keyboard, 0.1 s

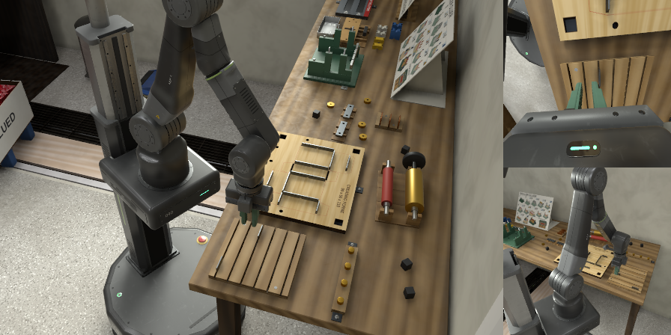R -4 987 866, 1 100 1, 95 0 -30, 18. Base. Camera 1039, 0 68 73, 100 0 0

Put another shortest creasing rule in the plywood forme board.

> a13 s19
